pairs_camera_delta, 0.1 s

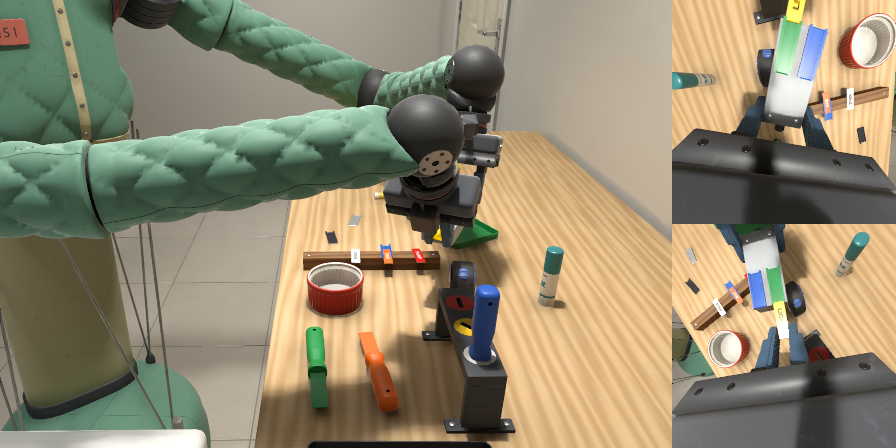R 142 16 783, 23 54 81, 91 18 -37, 14. L 188 -26 908, -11 97 20, -91 -18 38, 49. Camera 497, 0 -91 -42

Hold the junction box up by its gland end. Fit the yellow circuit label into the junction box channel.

R: position x=+1 y=-1 z=+1 rotation rx=+0.0 ry=+0.0 rz=+0.0 grip=-5 | L: position x=+0 y=+0 z=+0 grip=-10
